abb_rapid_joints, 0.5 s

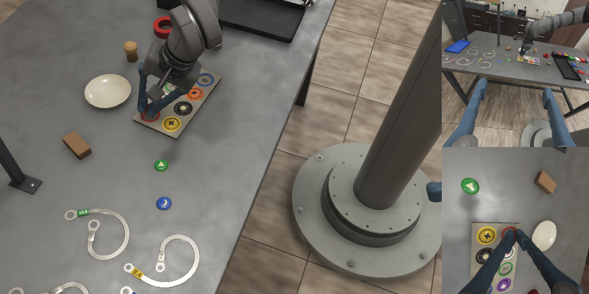R joints 71 37 -97 82 77 -90 42, 634 -303 36, 29 -33 -90, 59 -68 43, 3. L joints 35 83 -59 131 116 -21 140, 430 184 232, 41 -79 -46, -88 -47 1, 124. Camera 920 271 776, -37 -44 -82, -77 63 1
T_ROB_R: MoveAbsJ [70.8,36.6,-96.5,81.8,76.6,-89.7,41.9], vmax, fine, tool0;
T_ROB_R: g_MoveTo 2.7;
T_ROB_L: MoveAbsJ [35.3,83.1,-59.4,131.0,116.3,-21.4,139.6], vmax, fine, tool0;
T_ROB_L: g_MoveTo 124.0;

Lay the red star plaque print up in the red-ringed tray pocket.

T_ROB_R: MoveAbsJ [70.6,36.5,-96.5,81.3,76.3,-89.2,41.4], vmax, fine, tool0;
T_ROB_R: g_MoveTo 22.7;
